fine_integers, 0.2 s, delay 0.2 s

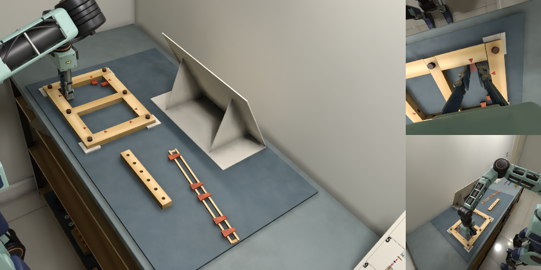R 425 332 37, 0 1 -100, -2 100 1, 20. Base. Camera 11 -841 974, 50 54 -68, 79 -61 10
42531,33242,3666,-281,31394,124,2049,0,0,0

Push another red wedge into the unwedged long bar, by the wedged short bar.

42223,33309,3582,-290,31932,25,1868,3,-2,0
